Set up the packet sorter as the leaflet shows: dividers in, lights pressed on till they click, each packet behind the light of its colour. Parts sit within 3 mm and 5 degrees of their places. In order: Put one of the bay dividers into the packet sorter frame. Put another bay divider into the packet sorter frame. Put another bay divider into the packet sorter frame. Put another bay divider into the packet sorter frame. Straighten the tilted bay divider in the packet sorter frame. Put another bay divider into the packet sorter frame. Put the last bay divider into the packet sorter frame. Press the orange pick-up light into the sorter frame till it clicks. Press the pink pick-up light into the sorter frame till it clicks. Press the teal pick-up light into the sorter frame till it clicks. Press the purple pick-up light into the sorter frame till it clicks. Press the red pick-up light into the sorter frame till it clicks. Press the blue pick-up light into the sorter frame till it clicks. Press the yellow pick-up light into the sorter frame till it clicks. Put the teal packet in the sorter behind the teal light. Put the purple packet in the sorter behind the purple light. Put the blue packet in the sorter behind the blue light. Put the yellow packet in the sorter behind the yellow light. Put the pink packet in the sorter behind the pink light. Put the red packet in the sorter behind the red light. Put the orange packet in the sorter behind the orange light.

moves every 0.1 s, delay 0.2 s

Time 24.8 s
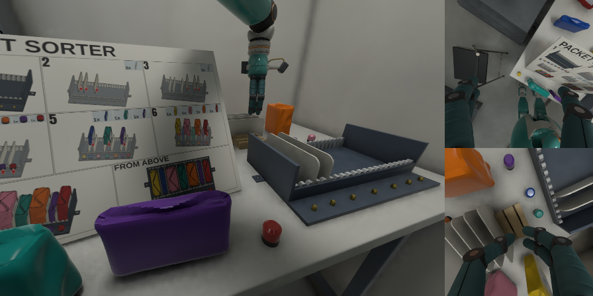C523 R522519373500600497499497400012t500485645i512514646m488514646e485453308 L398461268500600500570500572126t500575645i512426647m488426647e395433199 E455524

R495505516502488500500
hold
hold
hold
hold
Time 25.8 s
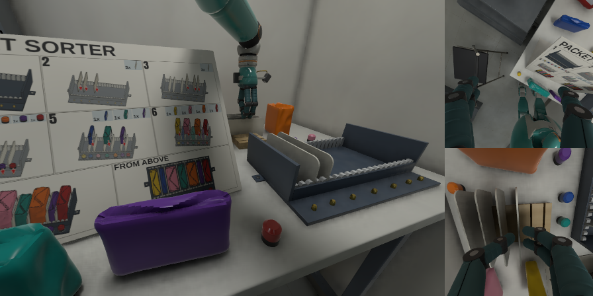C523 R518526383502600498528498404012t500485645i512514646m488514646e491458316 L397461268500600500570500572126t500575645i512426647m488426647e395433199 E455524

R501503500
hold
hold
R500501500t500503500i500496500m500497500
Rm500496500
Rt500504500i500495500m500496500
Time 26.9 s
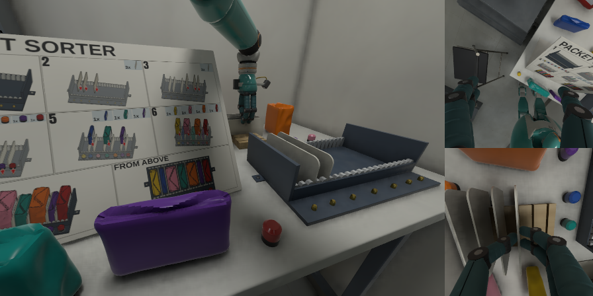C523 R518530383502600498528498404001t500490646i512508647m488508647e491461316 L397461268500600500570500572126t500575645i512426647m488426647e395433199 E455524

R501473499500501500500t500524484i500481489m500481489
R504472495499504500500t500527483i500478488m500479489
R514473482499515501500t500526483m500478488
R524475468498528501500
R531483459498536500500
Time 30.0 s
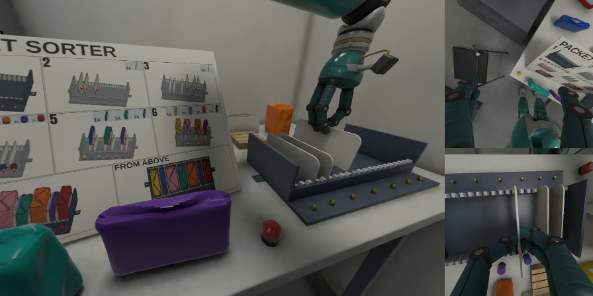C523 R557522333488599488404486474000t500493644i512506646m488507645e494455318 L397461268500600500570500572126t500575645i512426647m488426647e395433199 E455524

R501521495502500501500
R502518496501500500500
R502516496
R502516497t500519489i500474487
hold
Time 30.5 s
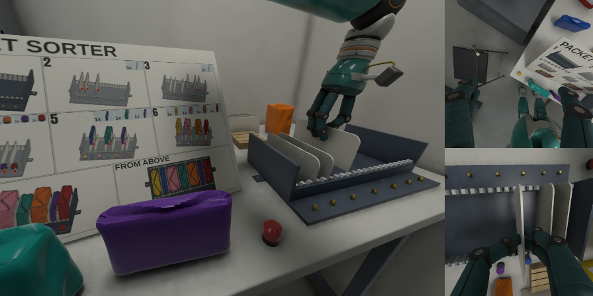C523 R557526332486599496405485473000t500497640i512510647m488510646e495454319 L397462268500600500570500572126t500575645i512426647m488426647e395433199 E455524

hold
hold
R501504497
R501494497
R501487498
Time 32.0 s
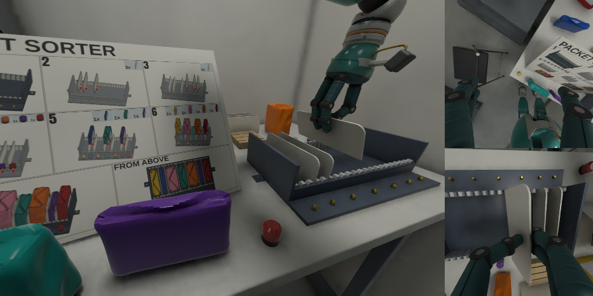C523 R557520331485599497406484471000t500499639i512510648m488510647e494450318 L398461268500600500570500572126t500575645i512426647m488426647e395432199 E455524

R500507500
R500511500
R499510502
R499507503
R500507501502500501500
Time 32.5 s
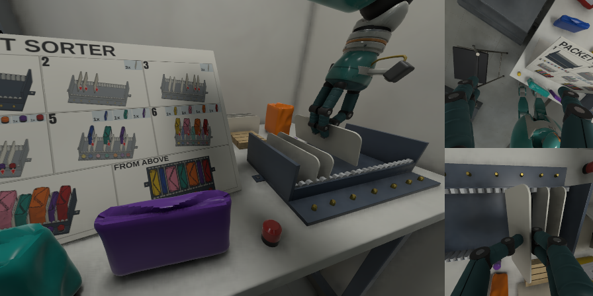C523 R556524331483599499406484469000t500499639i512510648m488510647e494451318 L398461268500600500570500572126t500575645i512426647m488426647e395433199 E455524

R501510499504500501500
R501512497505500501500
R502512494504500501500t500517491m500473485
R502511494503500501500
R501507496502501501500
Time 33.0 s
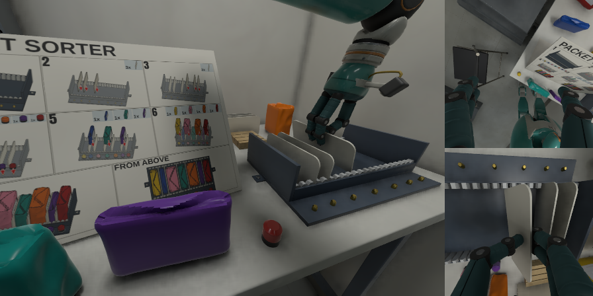C523 R556528331482598504407484468000t500499639i512510648m488511648e495454319 L397461268500600500570500572126t500575645i512426647m488426647e395432199 E455524

R501505496
R501503497
hold
hold
Rt500512493i500479489m500478489
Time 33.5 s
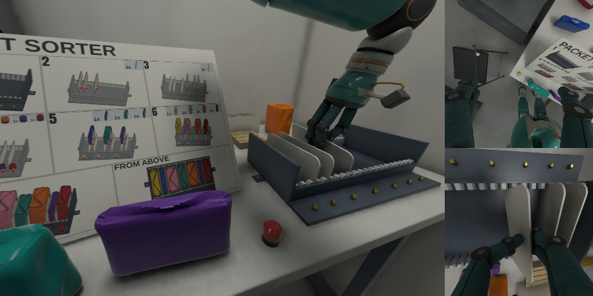C523 R556531330480598508407484468000t500500640i512510648m488511648e496455320 L397461268500600500570500572126t500575645i512426647m488426647e395433199 E455524

Rt500504498i500493497m500492497
R502501497t500499500i500501500m500501500
R502499497499500499500t500498500i500502500m500502500
R501487498500498499500t500496500i500502499m500502499
R498474503501495499500t500496500i500502499m500502499
R493466514502484497500e491478487
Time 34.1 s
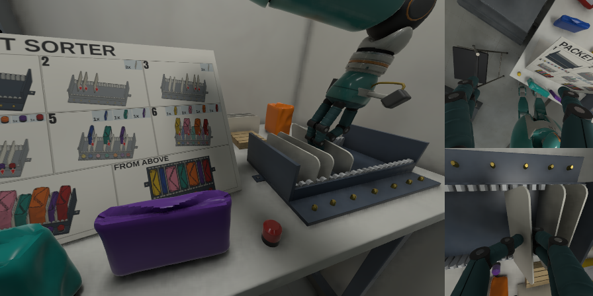C523 R556531330481598507407484468000t500498640i512513649m488514648e496455320 L397461268500600500570500572126t500575645i512426647m488426647e395433199 E455524

R489467525503472494500t500498501i500503500m500502500e487481482
R485480534503463492500t500496503i500502499m500500499
R480494539503459492500t500494504i500500499
R475503544502460493500t500493504i500499499m500499499
R470503548501463494500m500499500
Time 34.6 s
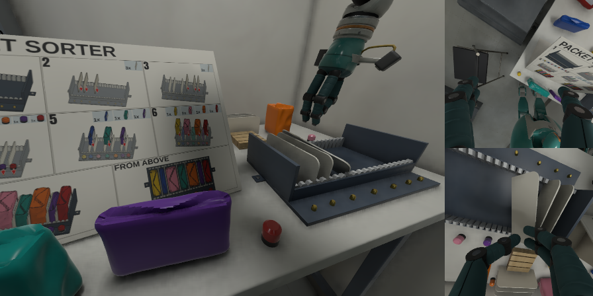C523 R552517339486599505425493434006t500493641i512516648m488516647e491448313 L398461268500600501570500572126t500575645i512426647m488426647e395433199 E455524

R467503549501467495500t500496502i500499500
R466503548501471496500
R465502548500474497500i500499500
R465502548500475497500
R465503547500476498500
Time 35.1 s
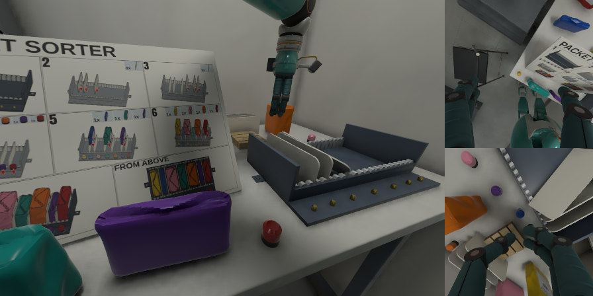C523 R536518364496600500481499402012t500486645i512515647m488515647e487454311 L398462268500600500570500572126t500575645i512426647m488426647e395433199 E455524

R467503545500478498500
R474505536500482499500
R482507525500488499500
R491505513501494500500
R498503504
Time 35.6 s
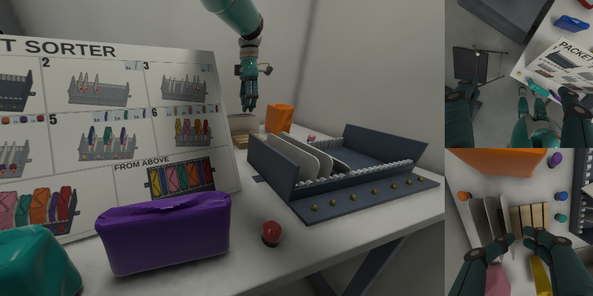C523 R518520387502600497524496403012t500485645i512514647m488514647e494459319 L398462268500600500570500572126t500575645i512426647m488426647e395433199 E455524

hold
hold
hold
R501510502
R501520503501501500500
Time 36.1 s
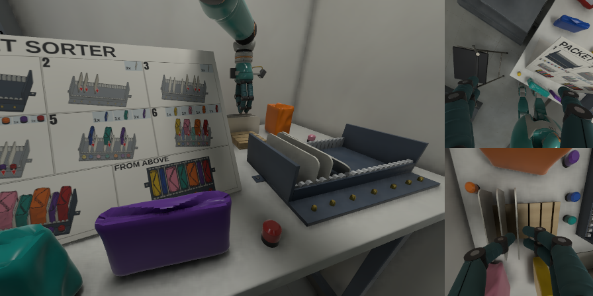C523 R515522390502600497529497404012t500485645i512514647m488514647e495460320 L397462268500600500570500572126t500575645i512426647m488426647e395433199 E455524

R501522502
R500516501
R500508500
hold
hold
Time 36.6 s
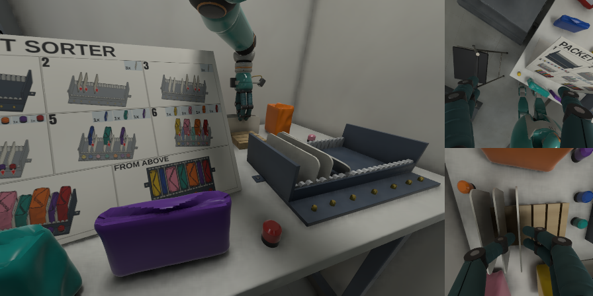C523 R516530391502600498528498404012t500485645i512514647m488514647e496465321 L398462268500600500570500572126t500575645i512426647m488426647e395433199 E455524

R500501500t500504500i500496500m500496500
Rt500505500i500495500m500495500
R500501500t500505500i500495500m500495500
Rt500505500i500495500m500494500
Rt500505500i500495500m500494500
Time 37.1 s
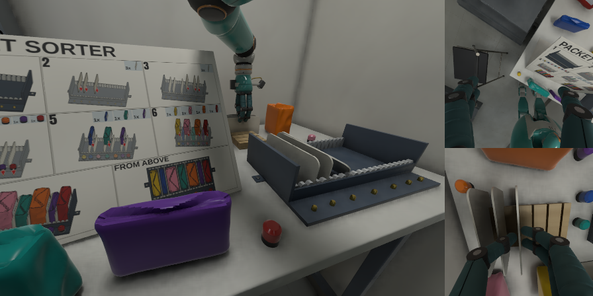C523 R516531391502600498528498404005t500489646i512511647m488511647e496465321 L398462268500600500570500572126t500575645i512426647m488426647e395433199 E455524

R500498500t500505498i500496498m500496498
R500489500t500515492i500488494m500488494
R500478500t500525484i500480489m500481489
R500469500t500527482i500478488m500478488
R501463499t500527482i500478488m500477488
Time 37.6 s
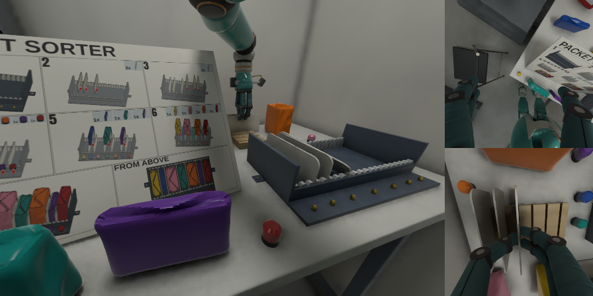C523 R516527391502600498528498404000t500493645i512507646m488507647e495464320 L397462268500600500570500572126t500575645i512426647m488426647e395433199 E455524

R502453498500502500500i500477488e502470499
R505445495499504500500t500526483
R515447484499512501500
R526456473499522500500
R535473463498530500500
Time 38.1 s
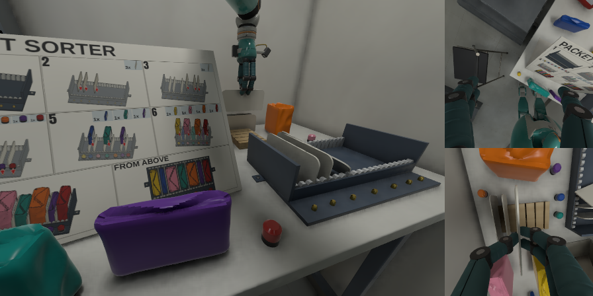C523 R518503389502600498524498403000t500494644i512507646m488507646e496451320 L397461268500600500570500572126t500575645i512426647m488426647e395433199 E455524

R540489457497535500500
R543501454497537500500
R543507454497538499500
R543510454496538498500
R543513454496537498500
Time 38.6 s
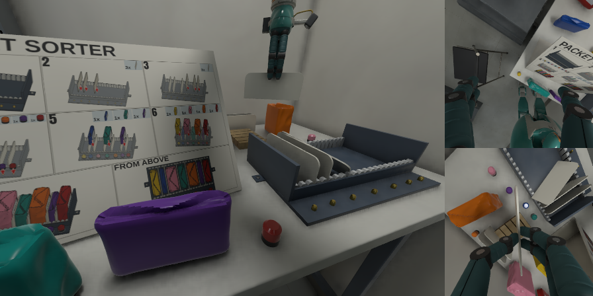C523 R538494368499600496464495407000t500494644i512507646m488507646e493443314 L397461268500600500569500572126t500575645i512426647m488426647e395433199 E455524

R543516455496537498500
R542519456496536498500
R538527460496532498500e513515516
R532535466497527498500
R521537478498518498500
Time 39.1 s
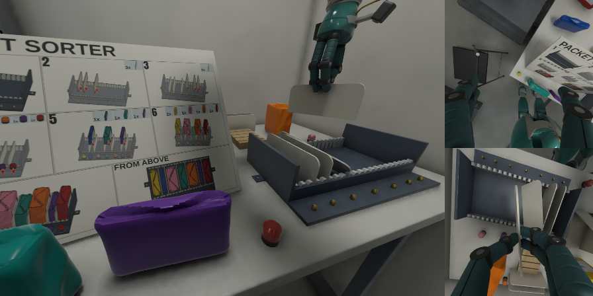C523 R561502344497600491413493451000t500494644i512507646m488507646e495448318 L397461268500600500570500572126t500575645i512426647m488426647e395433199 E455524

R510532489499509498500
R503519496499504499500
R501507499
hold
hold
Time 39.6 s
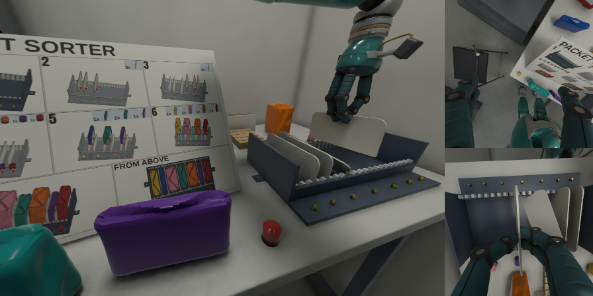C523 R569517336496599489404494473000t500494644i512507646m488507646e499458323 L397461268500600500570500572126t500575645i512426647m488426647e395433199 E455524

hold
R500500500
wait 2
R500503499499500501500
R500507498
R500511499499499501500
R499513500
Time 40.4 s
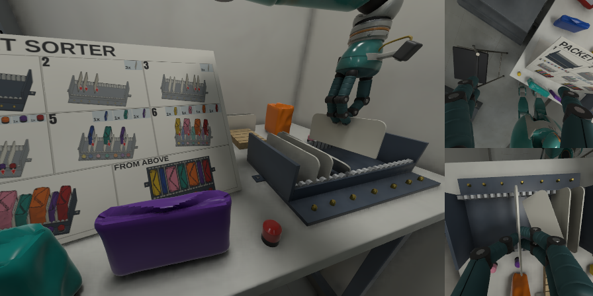C523 R569518336496599489404493473000t500494644i512507646m488507646e499458324 L397461268500600500570500572126t500575645i512426647m488426647e395433199 E455524

R499511502
R499508503
R500507501502500501500
R500509498504500501500
R501511496505500501500
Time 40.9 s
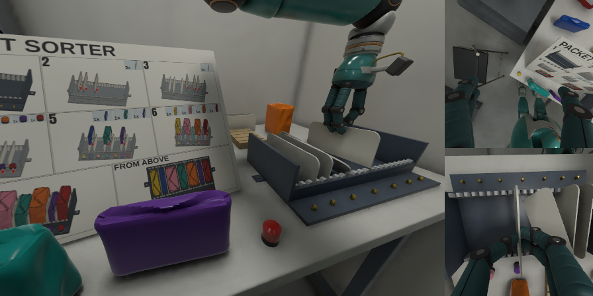C523 R568524336495599488404492472000t500494644i512507646m488507646e500461324 L398461268500600500570500572126t500575645i512426647m488426647e395433199 E455524

R501511496505500501500
R501509496504500501500
R501506498
R501504499
R500503499
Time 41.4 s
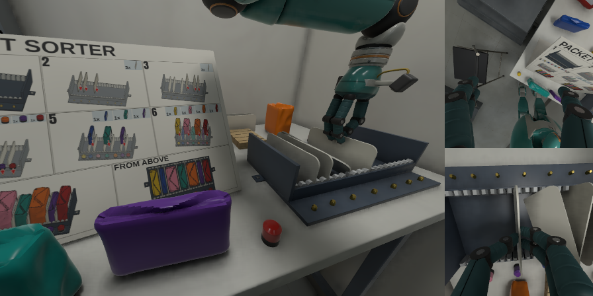C523 R569529335493600496405492471000t500494644i512507646m488507646e500463324 L397461268500600500570500572126t500575645i512426647m488426647e395433199 E455524

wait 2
Rt500520489i500482491m500482491
R500500500t500507497i500494498m500494498
Rt500499500i500501500m500501500
R500498500t500498500i500502500m500502500
R500489500t500497500i500503500m500503500
R500479500t500497499i500504499m500504499
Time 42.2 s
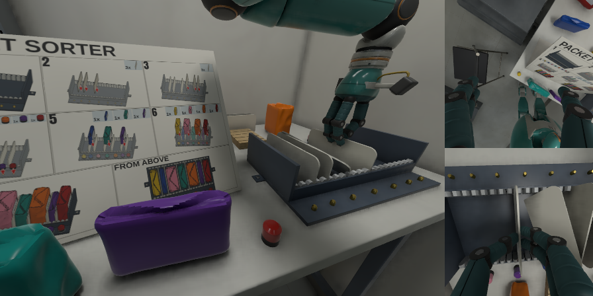C523 R569530335493600496405492471000t500492645i512509647m488509647e500464325 L397461268500600500570500572126t500575645i512426647m488426647e395433199 E455524

R500475500t500495500i500504500m500504500
R500477500
R500486500
hold
hold
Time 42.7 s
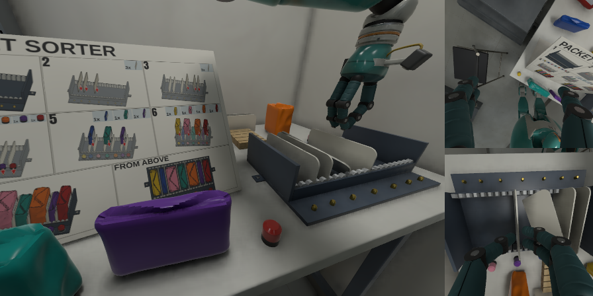C523 R569519335493600496405492471010t500486645i512513647m488513647e500458324 L397461268500600500570500572126t500575645i512426647m488426647e395433199 E455524

hold
B503499495
B510497482
B520493464
B529489448
B534487440
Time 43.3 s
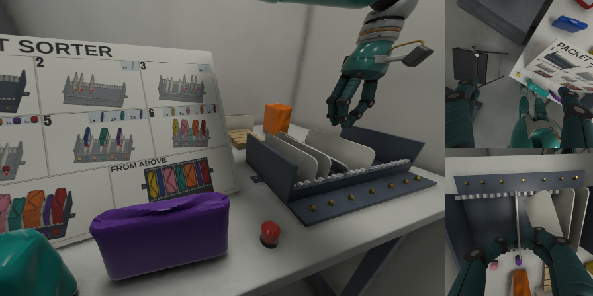C523 R569519335493600496405492471011t500485645i512513647m488513647e500457325 L397461268500600501569500572126t500575645i512426647m488426647e395433200 E455524

B534488440
B529490447
R501499498 B521492461
B511496481
hold
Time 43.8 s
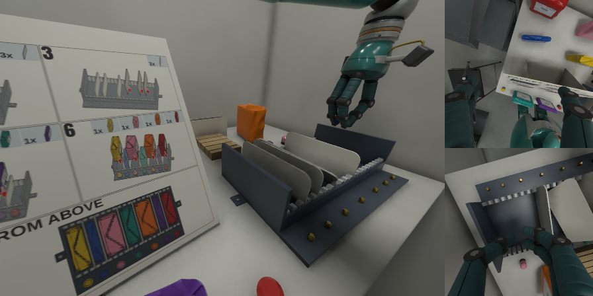C524 R569519335493600496405492471011t500485645i512513647m488513647e500457323 L397461268500600500570500572126t500575645i512426647m488426647e395432199 E455524

hold
hold
hold
hold
hold
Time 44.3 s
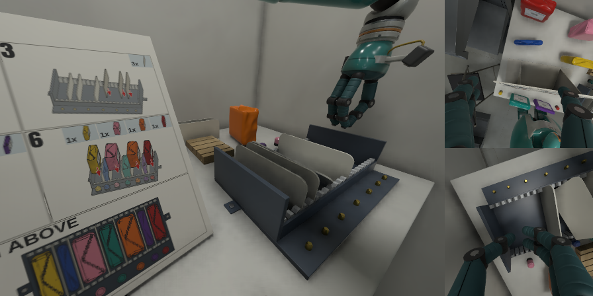C523 R569519335493600496405492471011t500485645i512513647m488513647e500457324 L397461268500600501569500572126t500575645i512426647m488426647e395433200 E455524

hold
R485500504500508499500
R469500509500517499500
R454500513499524498500
R445499516499529498500
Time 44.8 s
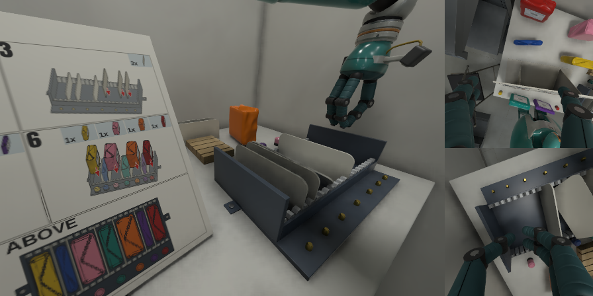C523 R567519335493600496403493476011t500485645i512513647m488513647e498458322 L398461268500600500570500572126t500575645i512426647m488426647e395433199 E455524

R441500517500532498500
R441500517500532498500
R442500519500530498500
R442499522500529499500e484501470
R443500525501526499500e489500478
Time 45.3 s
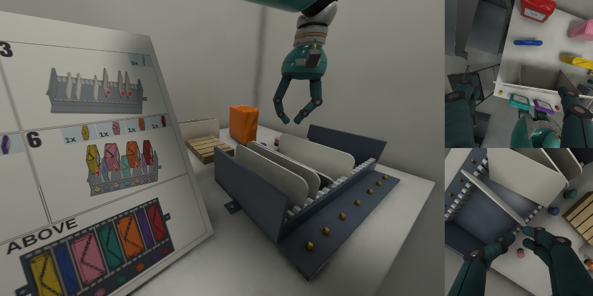C523 R538519343496600498404497527011t500485645i512513647m488513647e480461302 L397461268500600500570500572126t500575645i512426647m488426647e395433199 E455524

R445500527501523499500
R446500529501520500500
R447499531501518501500
R449500534501515500500
R450500536501513500500
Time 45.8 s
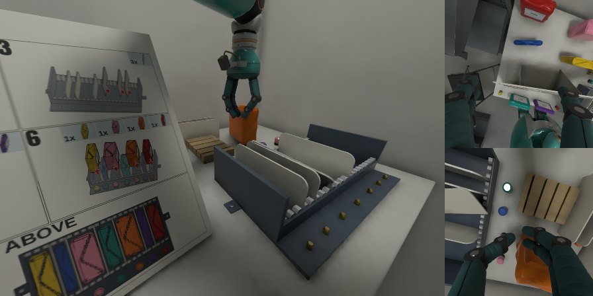C523 R507519356499600500425500566011t500485645i512513647m488513647e474462291 L397461268500600500570500572126t500575645i512426647m488426647e395432199 E455524

R451500537501512500500
R453500535501511501500
R463503529501509501500
R475505521501506501500
R488505511501503501500
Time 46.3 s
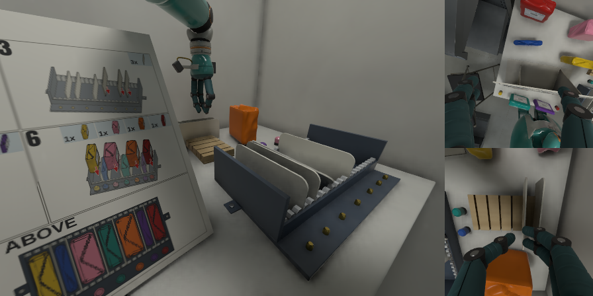C523 R480519374501600500443500582011t500485645i512513647m488513647e478463300 L397461268500600500570500572126t500575645i512426647m488426647e395432199 E455524

R496502504
R500501501
hold
hold
hold
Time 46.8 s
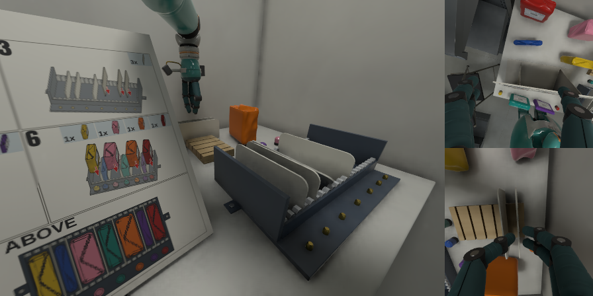C523 R473521379500600501448499585011t500485645i512513647m488513647e482464305 L397461268500600500570500572126t500575645i512426647m488426647e395432199 E455524

R501504500497500505500
R502509500494500511500
R503515500493500512500
R502518500494500511500
R501518500496500507500
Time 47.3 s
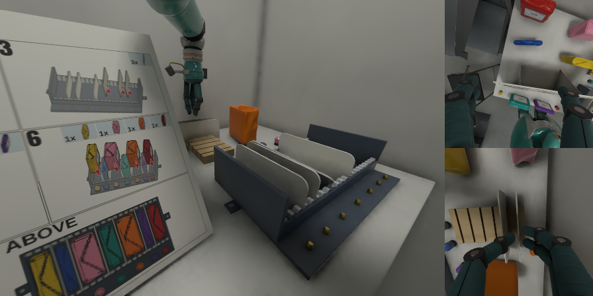C523 R473522379492600497448499585011t500485645i512513647m488513647e483464307 L397461268500600500570500572126t500575645i512426647m488426647e395432199 E455524

R501515500
R500509500
hold
R500500500
hold
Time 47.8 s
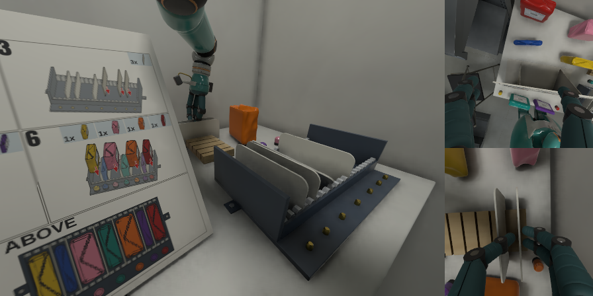C523 R473530379482598490448499585011t500485645i512513647m488513647e486466311 L397461268500600500570500572126t500575645i512426647m488426647e395432199 E455524

hold
R500489500t500494500i500506500m500506500
R500479500t500485500i500515500m500515500
R500473500t500478500i500522500m500522500
R500475499t500475500i500526500m500526500
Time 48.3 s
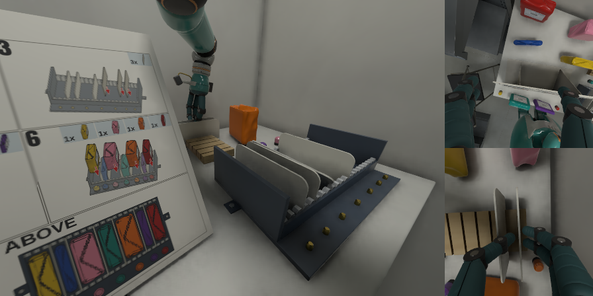C523 R473529379482598490448499585014t500484645i512515647m488515647e486466311 L397461268500600500570500572126t500575645i512426647m488426647e395432199 E455524

R500484500t500474500i500527500m500527500
Rt500476500i500528500m500528500
Rt500480500i500520499m500520499
Rt500487500
hold
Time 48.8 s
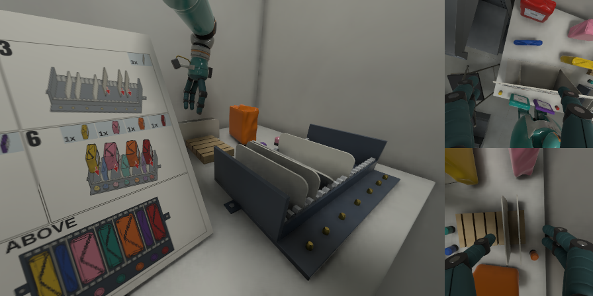C523 R473519379482598491448499585086t500448646i512551648m488551648e486460310 L397461268500600500570500572126t500575645i512426647m488426647e395433199 E455524

Ri500502500m500502500 B499502499
Rt500500499 B495506496
R500500499 B490513492
B484520488
B480526485
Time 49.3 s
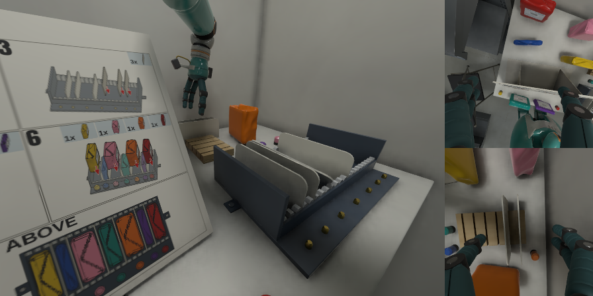C524 R473519379482598490448499585110t500436646i512563647m488563647e486460310 L397461268500600500570500572126t500575645i512426647m488426647e395432199 E455524

B477531482
Rt500500501 B476534480
B475534479
B475533480
B477532481
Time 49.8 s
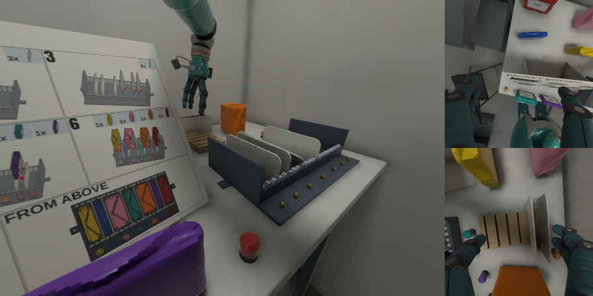C523 R473519379482598490448499585110t500436645i512563647m488563647e486461310 L397461268500600500570500572126t500575645i512426647m488426647e395432199 E455524

B480528483
B483523486
B487517490
B492510494
hold
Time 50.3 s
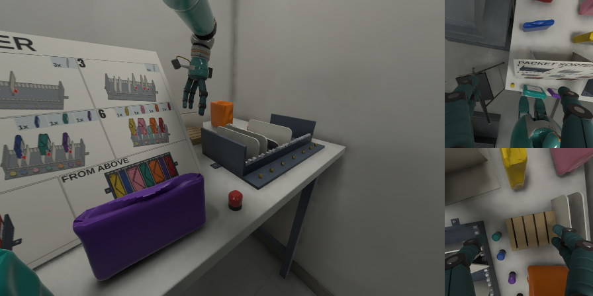C523 R473519379482598491448499585110t500436646i512563647m488563647e486461311 L397461268500600500569500572126t500575645i512426647m488426647e395433200 E455524

hold
R507490499501493500500 B500500500
R515478495504485501500
R527480489508473502500
R538492485510463502500
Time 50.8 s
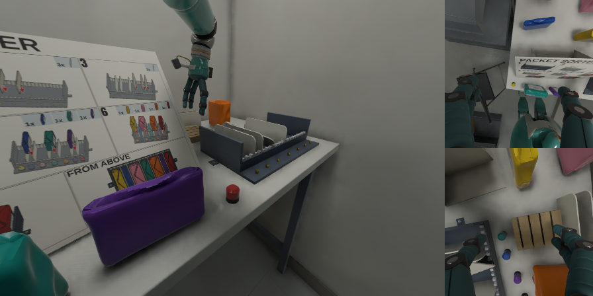C524 R474518379482598490445498583110t500436646i512563647m488563647e485460310 L397461268500600500570500572126t500575645i512426647m488426647e395432199 E455524

R543502485510458502500
R544505486511457501500
R545507485511456500500
R546507484511454499500
R546507484511454499500
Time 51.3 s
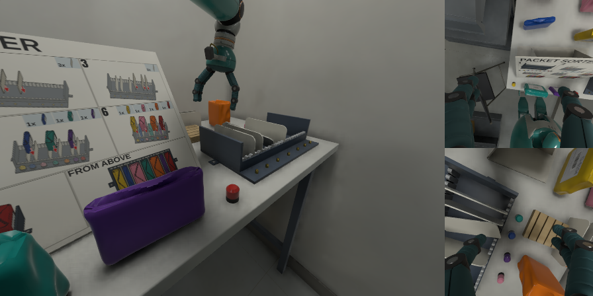C523 R494514372482598496406484531110t500436646i512563647m488563647e481458304 L397461268500600500570500572126t500575645i512426647m488426647e395432199 E455524

R546508484511454499500
R546507484511454498500
R545507484511455497500
R537508487509463497500
R527510491506473498500
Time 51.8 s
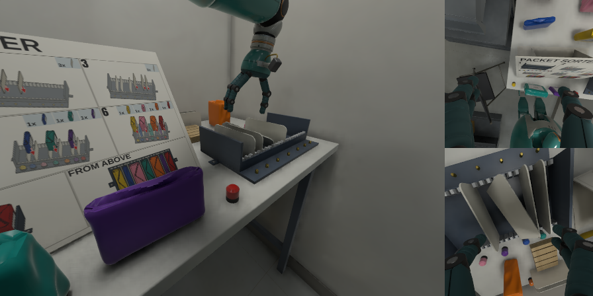C523 R519517364482598503416486448110t500436646i512563647m488563647e482463306 L397461268500600500570500572126t500575645i512426647m488426647e395432199 E455524

R515508495504484499500
R506505498502493499500
hold
hold
hold
